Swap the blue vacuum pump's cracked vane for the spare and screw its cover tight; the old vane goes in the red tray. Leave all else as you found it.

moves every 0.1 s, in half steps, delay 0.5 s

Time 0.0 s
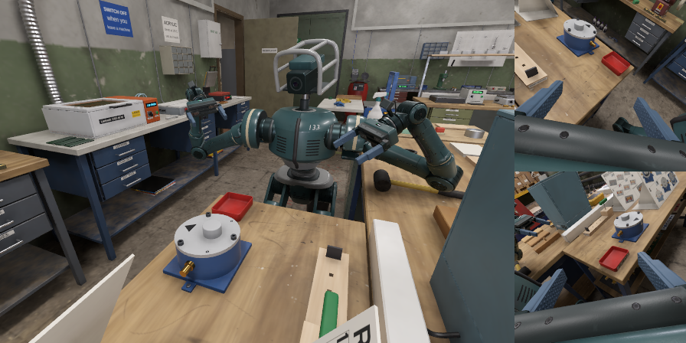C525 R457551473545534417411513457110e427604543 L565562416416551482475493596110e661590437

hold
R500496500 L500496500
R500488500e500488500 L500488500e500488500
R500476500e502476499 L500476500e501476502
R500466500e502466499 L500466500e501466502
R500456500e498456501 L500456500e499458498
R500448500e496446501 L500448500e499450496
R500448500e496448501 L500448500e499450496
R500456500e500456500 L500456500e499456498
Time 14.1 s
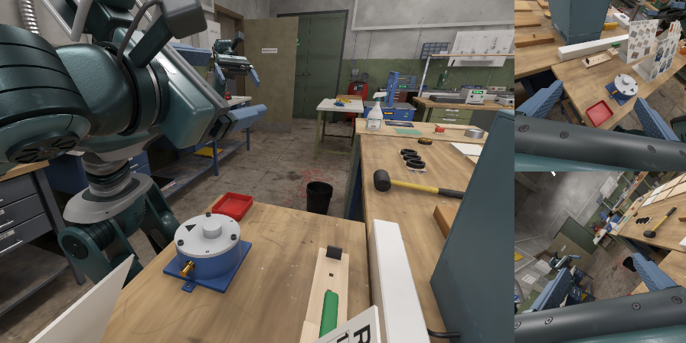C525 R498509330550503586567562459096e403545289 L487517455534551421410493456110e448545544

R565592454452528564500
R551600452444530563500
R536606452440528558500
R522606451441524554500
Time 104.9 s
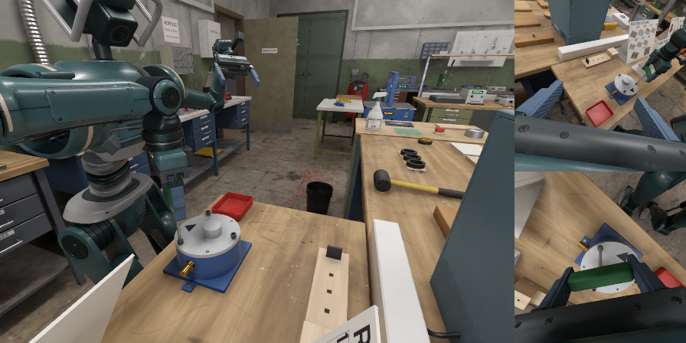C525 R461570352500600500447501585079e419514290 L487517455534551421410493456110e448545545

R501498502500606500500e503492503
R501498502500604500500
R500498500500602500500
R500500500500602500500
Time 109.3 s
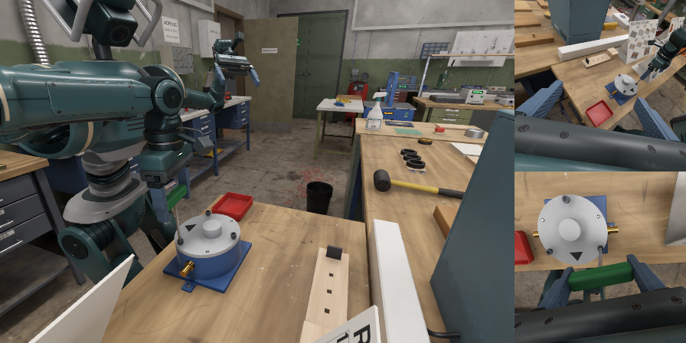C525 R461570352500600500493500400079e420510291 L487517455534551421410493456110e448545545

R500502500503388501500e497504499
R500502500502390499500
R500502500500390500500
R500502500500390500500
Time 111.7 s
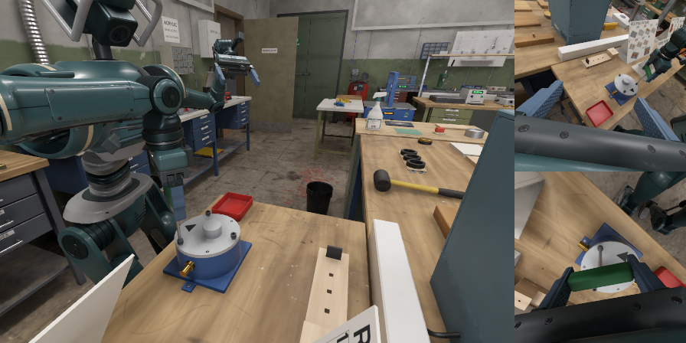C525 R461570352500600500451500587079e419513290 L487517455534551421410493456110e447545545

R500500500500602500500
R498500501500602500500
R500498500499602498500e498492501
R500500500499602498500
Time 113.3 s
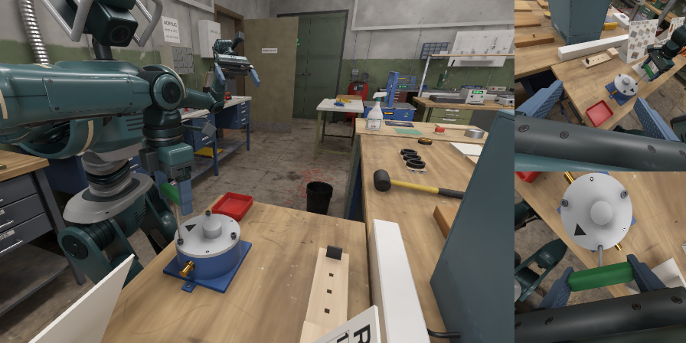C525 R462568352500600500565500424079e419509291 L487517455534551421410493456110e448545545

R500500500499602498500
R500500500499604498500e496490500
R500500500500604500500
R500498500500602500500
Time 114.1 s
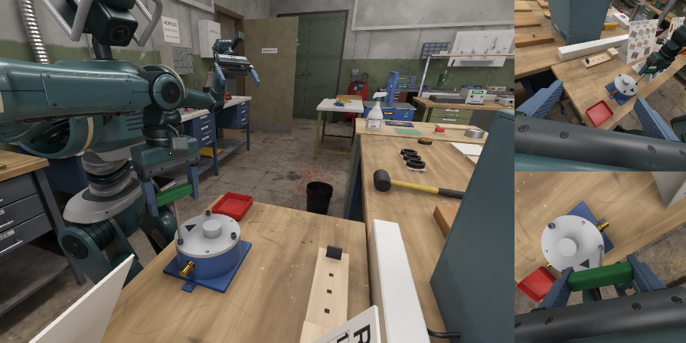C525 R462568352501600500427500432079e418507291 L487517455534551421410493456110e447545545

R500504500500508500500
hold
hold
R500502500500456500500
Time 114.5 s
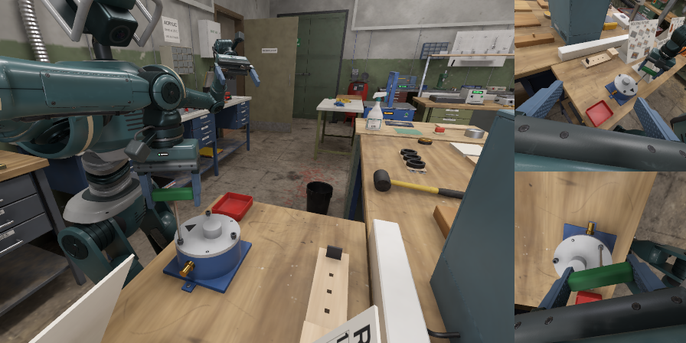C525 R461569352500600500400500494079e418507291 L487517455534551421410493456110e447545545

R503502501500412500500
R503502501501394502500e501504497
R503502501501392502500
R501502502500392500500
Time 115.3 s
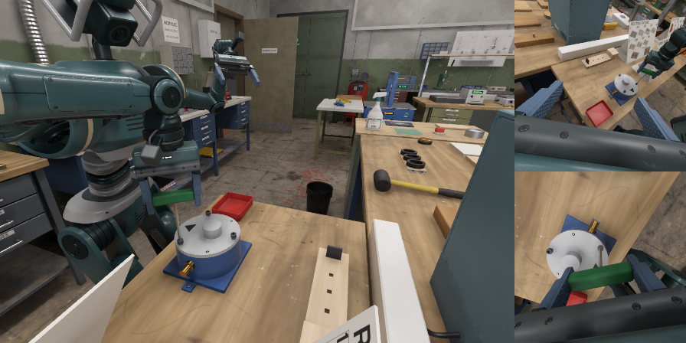C525 R461570352500600500410500456079e419507291 L487517455534551421410493456110e448545544

R501502502500392500500
R501502502500392500500
R501502502501394502500e501506497
R500502500501394502500
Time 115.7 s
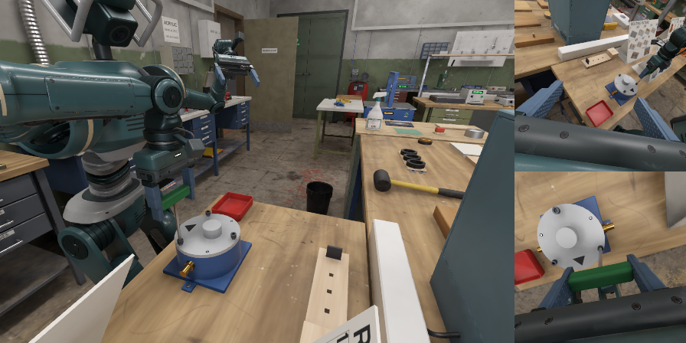C525 R461570352500600500468500405079e419509291 L487517455534551421410493456110e448545544

R500502500501392502500e499504498
R500502500502392499500
R500502500502392499500e496500500
R501502502500392500500
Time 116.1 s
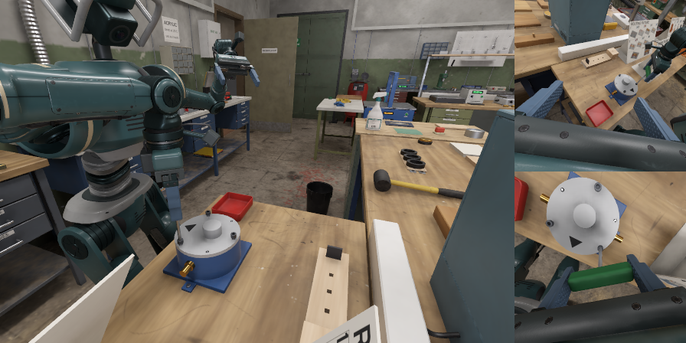C525 R461570353500600499545499411079e420509291 L487517455534551421410493456110e448545544

R501502502501392502500
R500502500501392502500
R500502500503394501500
R500502500502394499500e495504498
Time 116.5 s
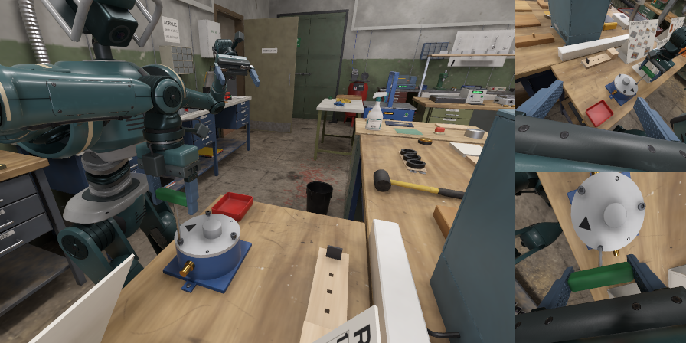C525 R461570353500600500595500469079e419510291 L487517455534551421410493456110e448545544

R500502500500392500500
R500502500500392500500
R500502500501394502500e499504498
R500502500501394502500
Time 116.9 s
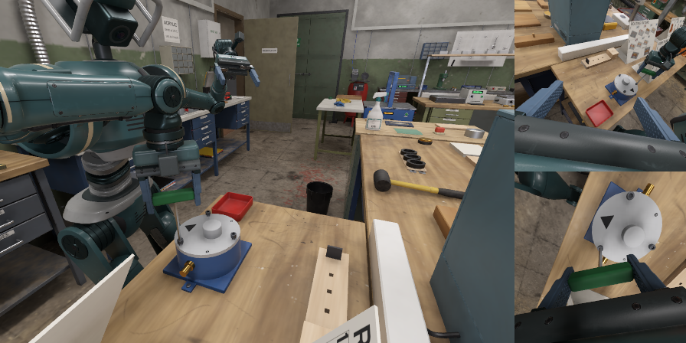C525 R461570352500600500589501546079e420511290 L487517455534551421410493456110e448545544

R500502500500392500500
R500502500500392500500e497502497
R501502497501400502500
R502502499501438502500
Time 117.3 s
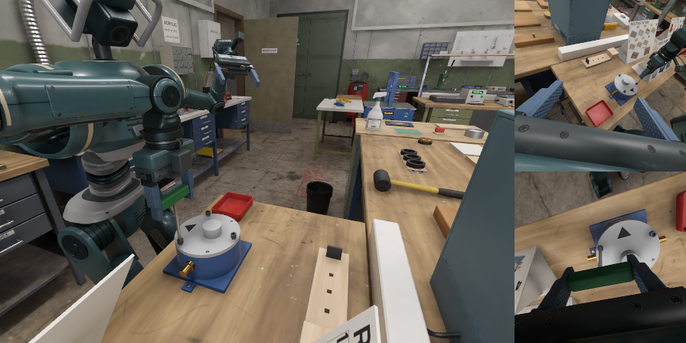C525 R461570352500600500530500595079e419512290 L487517455534551421410493456110e448545544

R500502500500478500500
hold
hold
R500492500500508500500
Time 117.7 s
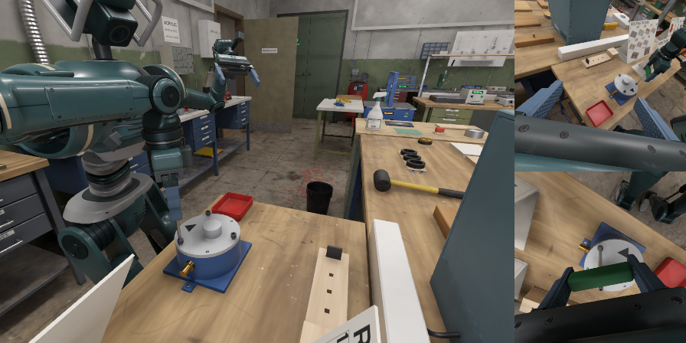C525 R461570352501600500453500588079e419513290 L487517455534551421410493456110e448545544

R502480499500522500500
R503468497500554500500
R508464494500584500500e496482502
R525470483500598500500e496482502
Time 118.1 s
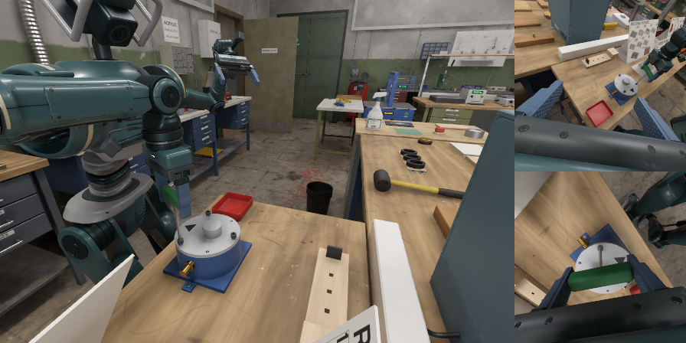C525 R461570352500600500430500572079e419513290 L487517455534551421410493456110e448545544

R542480471500600500500
R557488460500602500500
R564494453499602498500
R570498450499600498500e513492505
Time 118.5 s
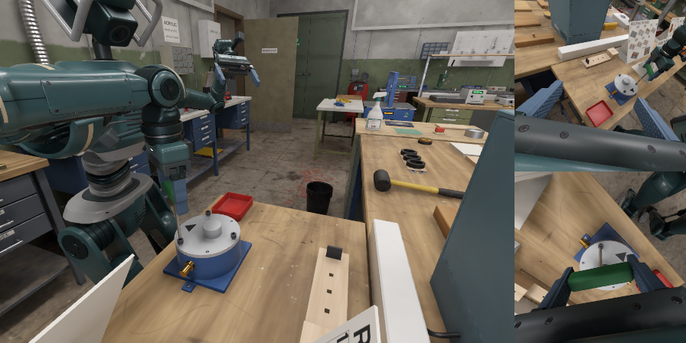C525 R461566352500600500446500584079e419512290 L487517455534551421410493456110e448545544

R572500449499600498500e519488509
R574498449499600498500e522488510
R573498447499600498500
R575498446499602498500
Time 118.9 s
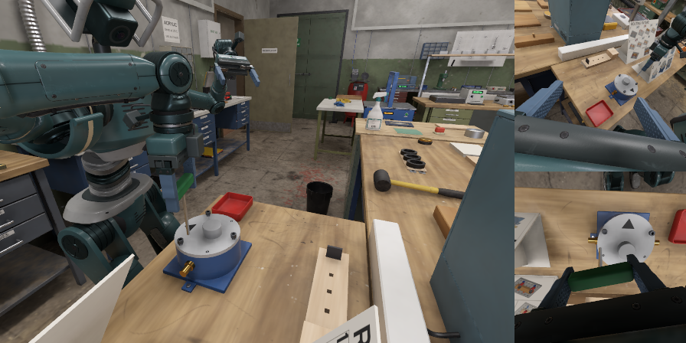C525 R470561346500600500518500598079e419510291 L487517455534551421410493456110e448545544

R574502449499600498500
R574502449499600498500
R574500449499600498500e541488524
R573502447499600498500e545488529
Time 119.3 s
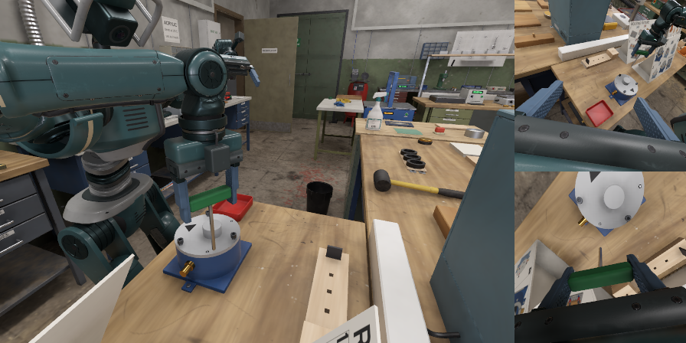C525 R485561335500600500581500559079e423508292 L487517455534551421410493456110e448545544

R572506449499600498500e550496531
R567518454497600499500e548506531
R560528457497600499500e548512531
R550538463499600498500e543514529
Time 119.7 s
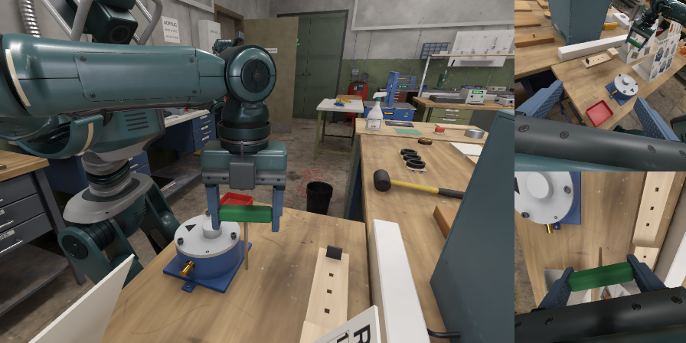C525 R501561323500600501599500487079e431507296 L487517455534551421410493456110e448545544

R540542472499600498500
R527540482499602498500
R517532488499594498500
R508516494499558498500
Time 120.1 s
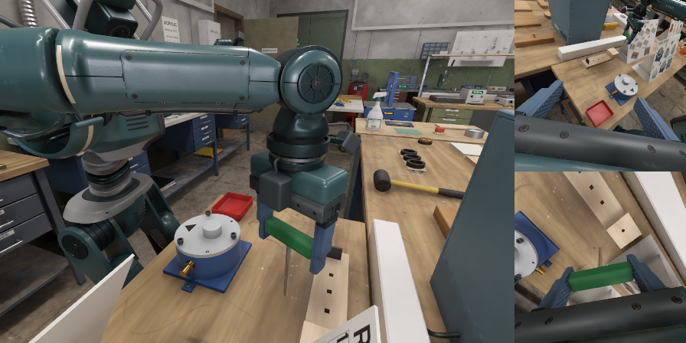C525 R516563312500600500563501422079e442506302 L487517455534551421410493456110e448545544

R504504498500520500500
hold
R498500501500500500500
hold
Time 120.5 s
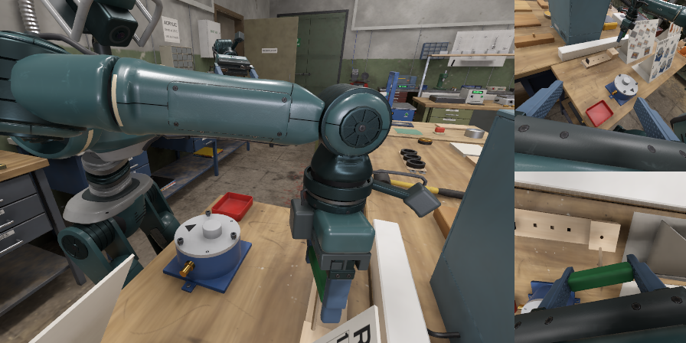C525 R525571305500600500491500400079e450510308 L487517455534551421410493456110e448545544

hold
R506502498
R514504496499500498500
R514506496
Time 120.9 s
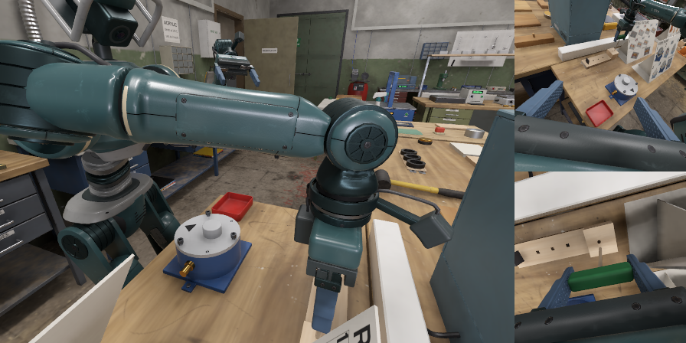C525 R526573304500600500466500406079e451511309 L487517455534551421410493456110e448545544

R510508498
R506508499
R503510501
R500512500
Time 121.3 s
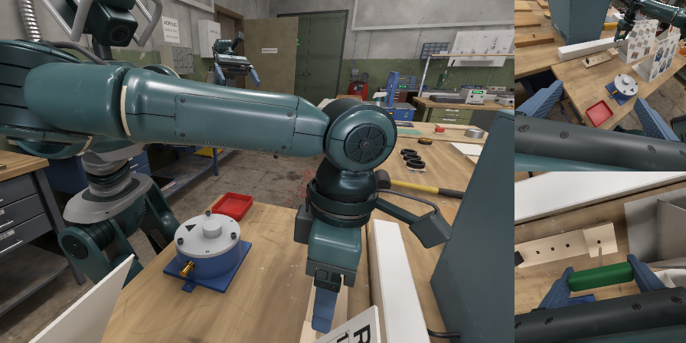C525 R526574304500600500466500406079e452511309 L487517455534551421410493456110e448545544

R499512498
hold
R500502500
hold
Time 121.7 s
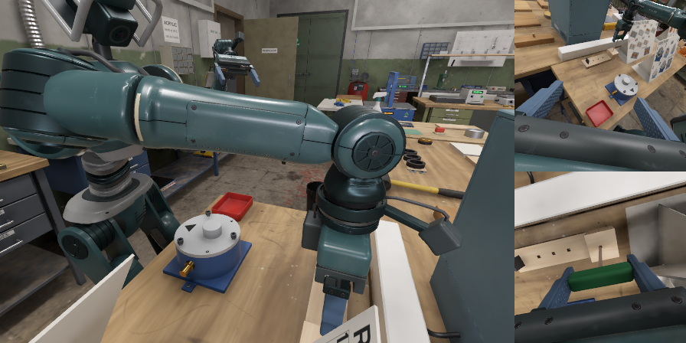C525 R528575303501600500466500406079e454513311 L487517455534551421410493456110e448545544

hold
R500516500
R500534500
R500544500
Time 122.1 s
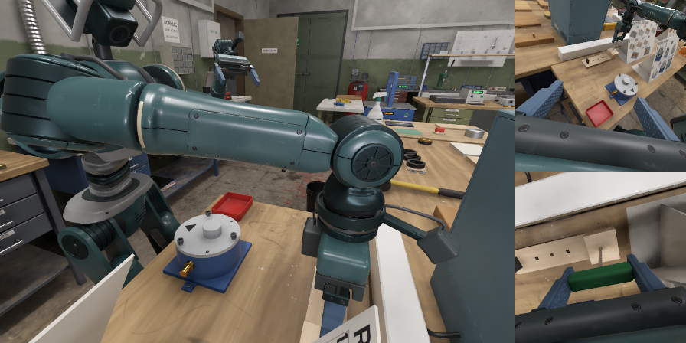C525 R528577303501600500466500406079e454514311 L487517455534551421410493456110e448545544

R500542500
R500534500
R500522500
R500510500
hold
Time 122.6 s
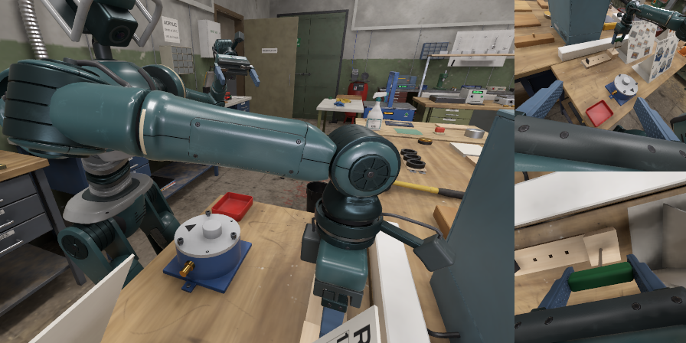C525 R528581303501600500466500406079e454515310 L487517455534551421410493456110e448545544

hold
R501500502
hold
hold
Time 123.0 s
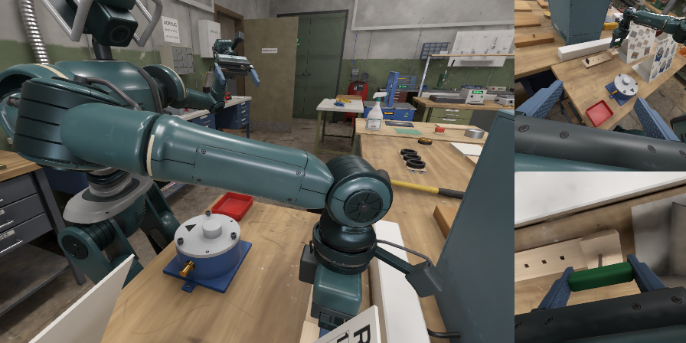C525 R528589303501600500466500406079e455519311 L487517455534551421410493456110e448545544

R500500500500500500517 L499512483503500501460
L499524461505500502460
R500498500 L501538441509500505460
R500496500 L505548426513500505468e571502456
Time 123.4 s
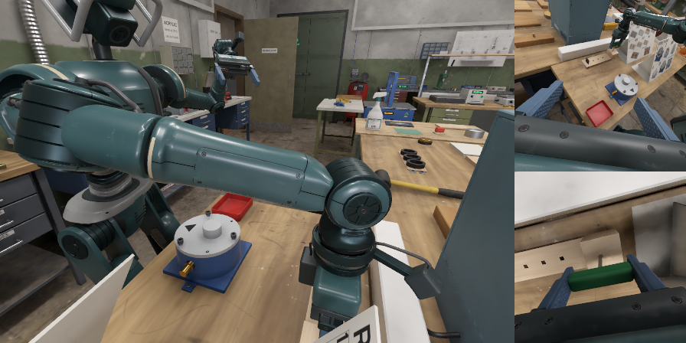C525 R529589303501600500466500406079e455519311 L487517455534551421410493456110e448545544

R500480500 L506554413513498505500e589512433
R499460498 L503558405513498505500
R499438498 L496560404516498506500
R500426500 L487558405516500506500
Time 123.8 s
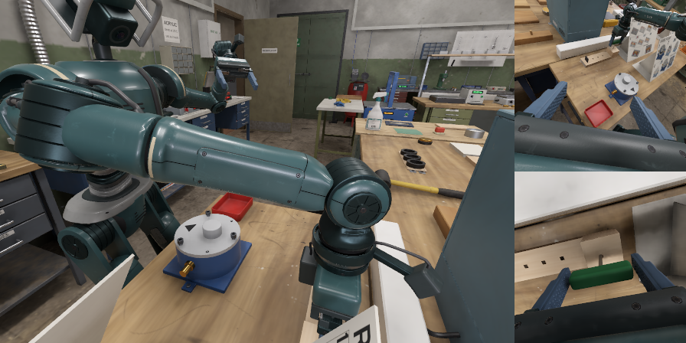C525 R529589303501600500466500406096e455519311 L487520449534553423411493456093e450544544

R500436500 L482558408513500505500
R500454500 L479560411513498505500
R500476500 L477560412516498506500
L478558414516498506500
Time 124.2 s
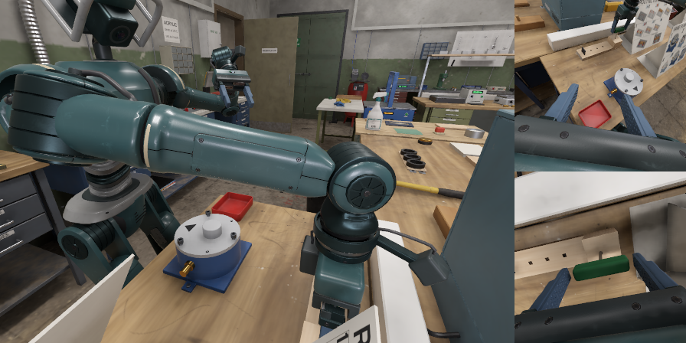C525 R528583303501600500466500406096e454517310 L488532430532562429411494454066e467546531

L482558414514498507500
L488558412513500505500
L490558411513500505500
L490558411514498507500
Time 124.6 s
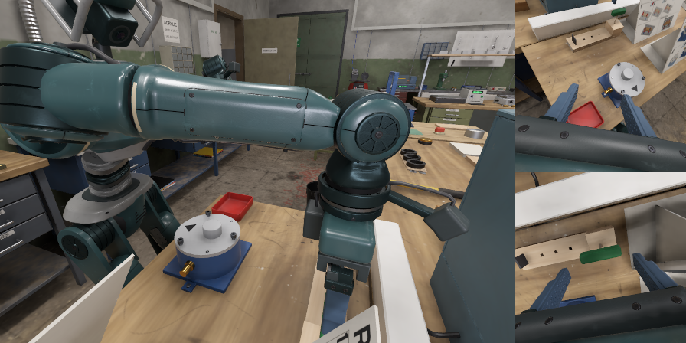C525 R529570303501600500466500406096e453511311 L484545411530571437412496453066e482548510

L490558411516498506500
L491556413515500504500
L490552417511500506500
L491548428509500507500
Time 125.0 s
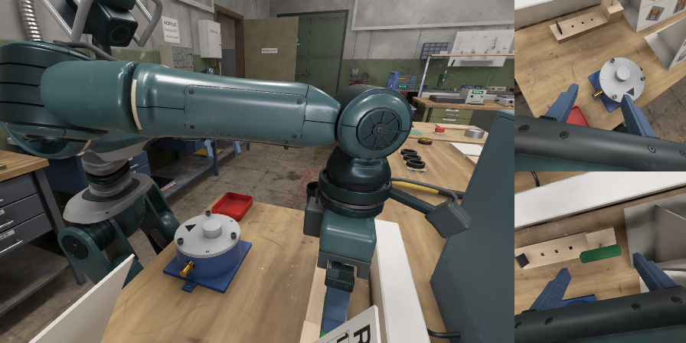C525 R528570303501600500466500406096e453511311 L481558391528579445412497452066e488549487

L493536444508498503500
L496524460505498502500
L498512481
L500504496
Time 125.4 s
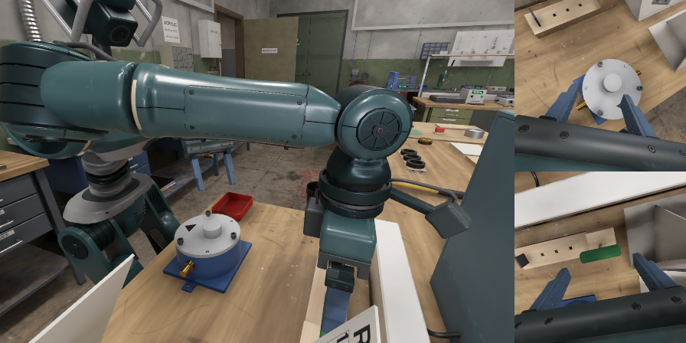C525 R528570303501600500466500406096e453511311 L479570372525586455413500451066e488550466

hold
hold
L501518502
L501536502
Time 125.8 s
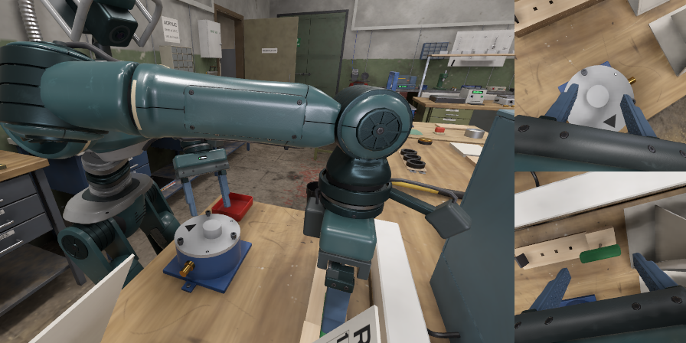C525 R528570303501600500466500406096e453511311 L478577361524589461414501449066e484550453

L501544502500502500500
L501544502
L501540502
L498532501
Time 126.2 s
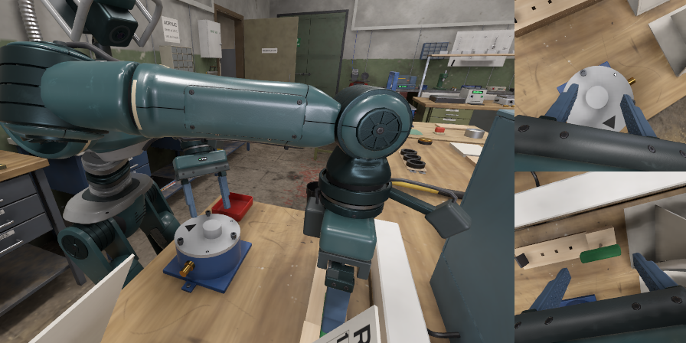C525 R528570303501600500466500406096e453511311 L478578361523589460414500450066e484551452

L498520501
hold
hold
hold
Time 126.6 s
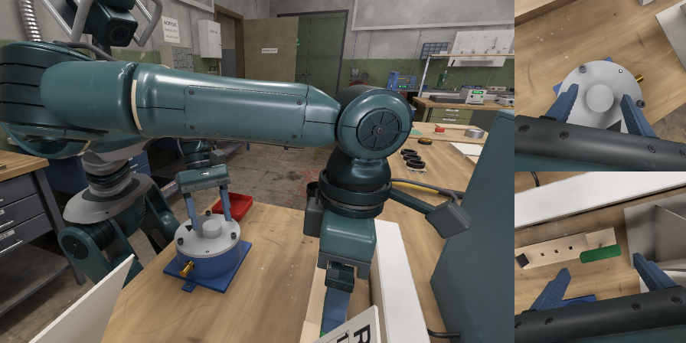C525 R528570303501600500466500406096e453511311 L478587362523589460413500450066e483555454

L500500500500500500460
L500500500500500500460
L500500500500500500460
L500500500500500500460
L500500500500500500460
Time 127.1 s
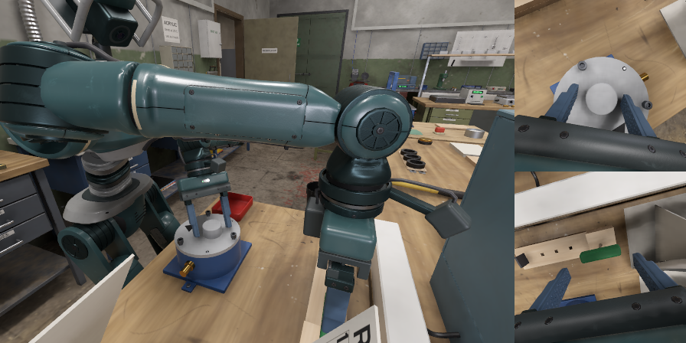C525 R528570303501600500466500406096e453511311 L478591362523589460413500450066e482557455

L500500500500500500490
L500494500500500500490
L500486500500500500490
L502478499
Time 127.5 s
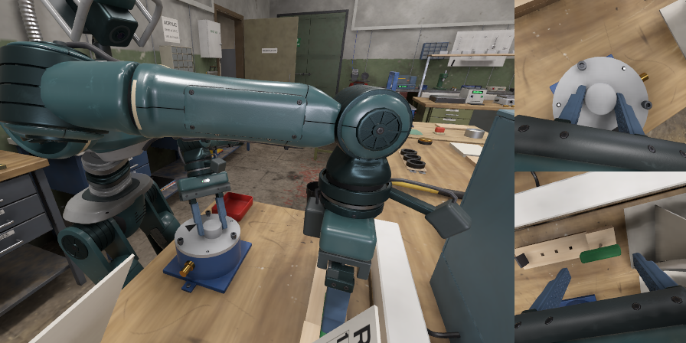C525 R528570303501600500466500406096e453511311 L478591362523589460413500450043e482557455

L500476500
L500480500
L500490500500500500500
L500496500
L498494501
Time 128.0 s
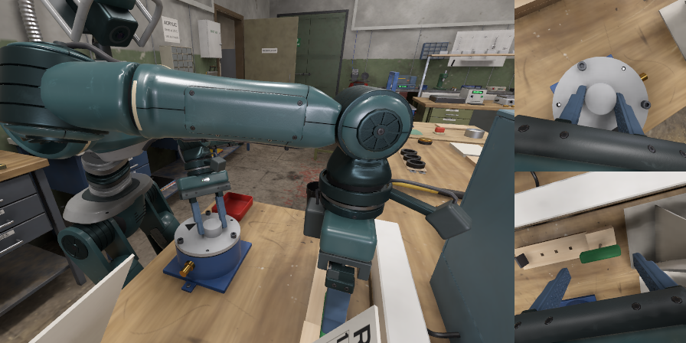C525 R529570303501600500466500406096e453511311 L478590362523589460413500450043e482557455

L498494501
hold
hold
R500500500500500500460 L503480503
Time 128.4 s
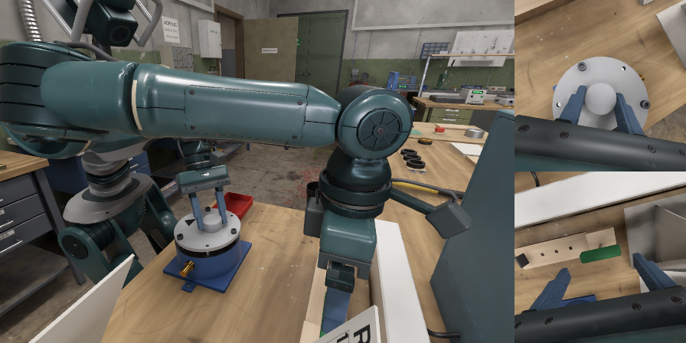C525 R529570303501600500466500406096e453511311 L478587362523589460413500450043e483555455

R500500500500500500460 L513464510498498501500
R500500500500500500460 L537468525
R497500503500500500460 L561482541500496500500
R485500515500500500460 L579492553500494500500e511502556
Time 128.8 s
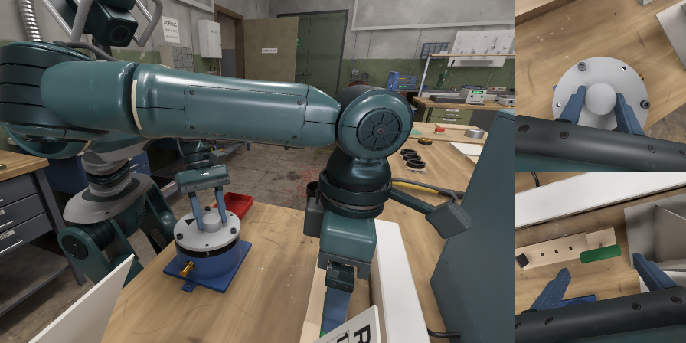C525 R529570303501600500466500406096e453511311 L478586362523589460413500450043e483555454

R468502531500500500460 L584496558500494500500e510502559
R445504550500500500460e454476465 L584496559500492500500
R432506564500500500464 L586494559500492500500
R422504573 L586496559500494500500
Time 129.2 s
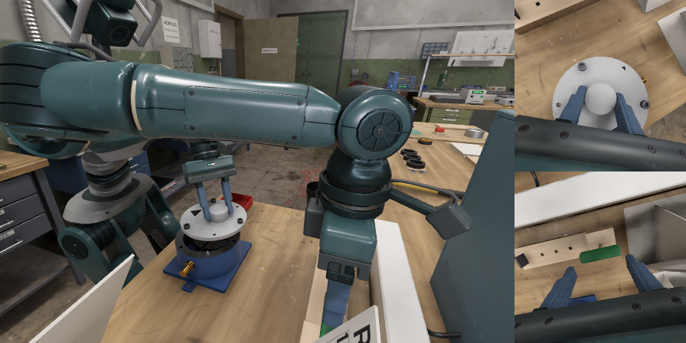C525 R528570303501600500466500406072e453511311 L483581365523589460414500449043e485553457

R418506577 L586496557500494500500
R418506577 L586496559500492500500
R419506579 L584496559500492500500
R419506579501500502500 L584496559499494498500
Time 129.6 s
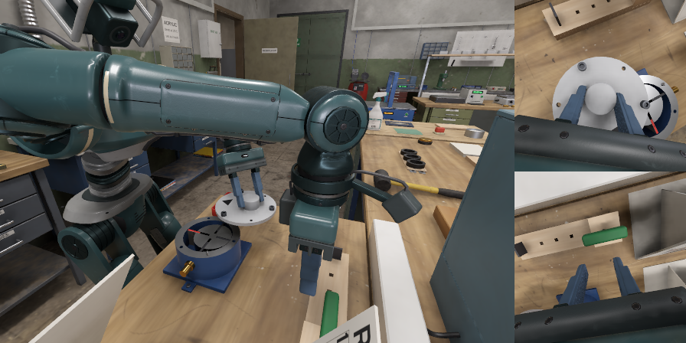C525 R520571312501600500466500406036e447508306 L502580377525589461417499445043e487552470

R419506579e479490492 L584494558499494498500
R418508577e485490496 L578496554502494499500
R418510577e493492499 L567496545502494499500
R420520576e503492503 L550496535
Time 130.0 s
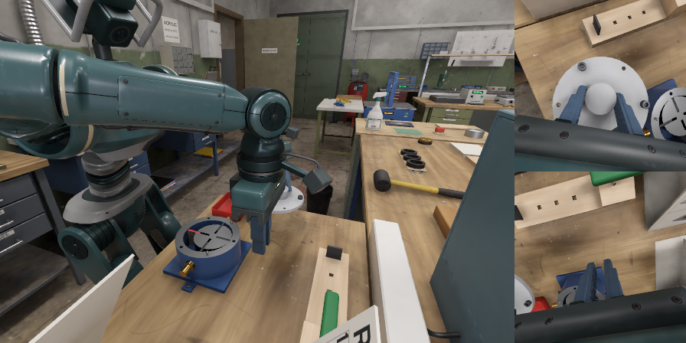C525 R503572328501600499466500406013e436505299 L521580390526589463419499441043e488551480

R423528575 L534496524499496498500
R429536568 L519496514
R440540558
R454534544
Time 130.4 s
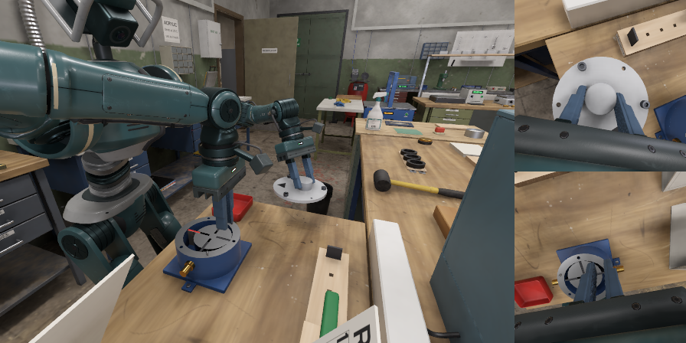C525 R485574346501600500466500406013e431504297 L538579401528589464422500438043e488548486

R467524529
R483514516
hold
hold
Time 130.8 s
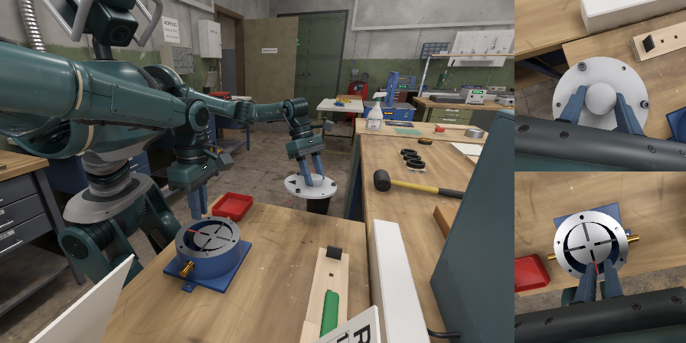C525 R470581361501600499466500406013e434503298 L545579406530589464423500436043e489547487

hold
R500516500
R500534500
R498542501501500502500
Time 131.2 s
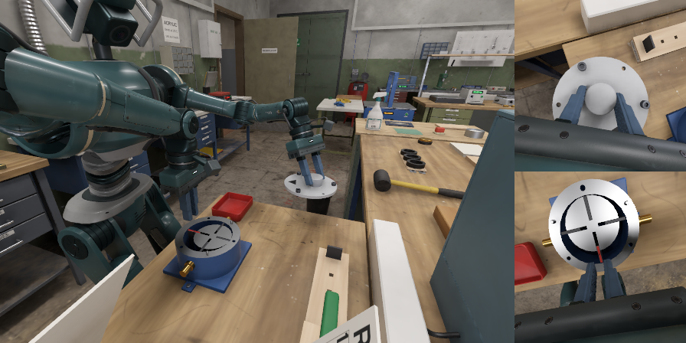C525 R464585367500600499466500406013e439504301 L545579406530589464423500436043e489547487

R498538501
R500532500e507528497
R500526500e504530494
R500522500e506520499
R500518500
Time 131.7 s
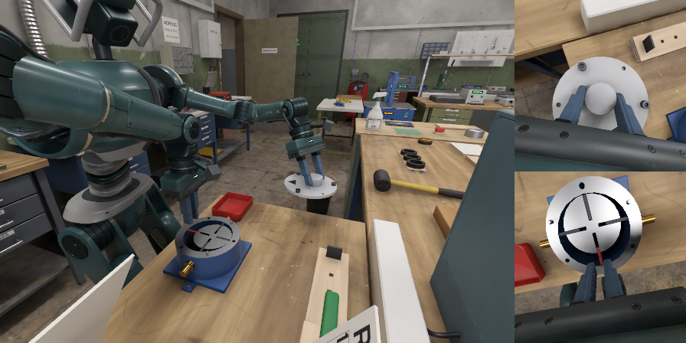C525 R464589367500600500466500406013e440506302 L545579406530589464423500436043e489547487

R498512501 L498498501
hold
R500500500
hold
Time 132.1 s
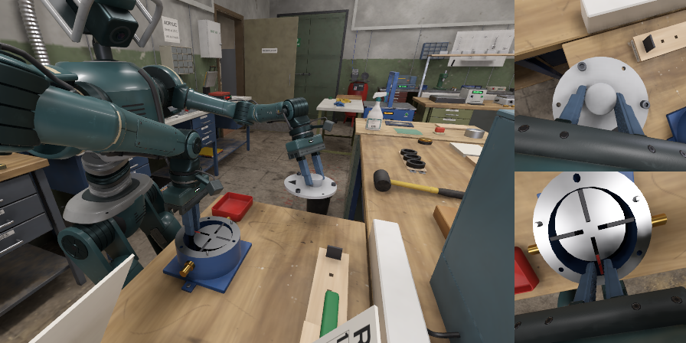C525 R464597367499600500466500406013e443511302 L545579406530589464423500436043e489547487

R500498500502500499487
hold
hold
hold
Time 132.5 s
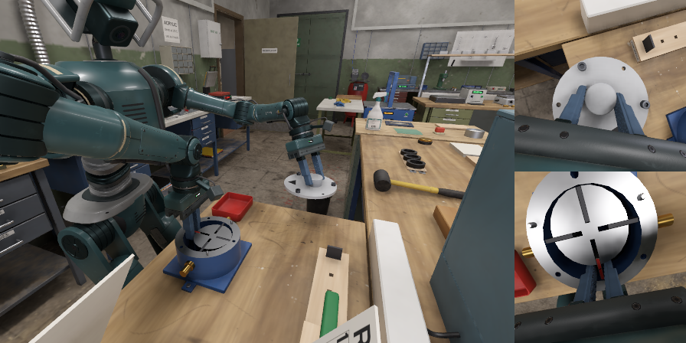C525 R464599367500600500466500406013e444513302 L545579406530589464423500436043e489547487

R500498500
R500482500
R500464500
R500454500
R501450502
